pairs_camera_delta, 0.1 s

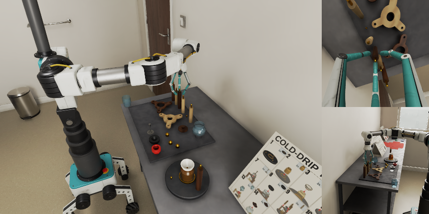R 118 -92 1188, 5 82 57, -84 -28 47, 35, tips 0 -24 199, 20 12 200, -21 12 200. Base. Camera 1497, -5 -82 -57

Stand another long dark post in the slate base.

position x=+0 y=+3 z=+2 grip=-1 thumb thumb_x=+0 thumb_y=+0 thumb_z=+1 index index_x=+0 index_y=+0 index_z=+0 middle middle_x=+0 middle_y=+0 middle_z=+0 | base forward=+0 left=+0 turn_left=+0.0
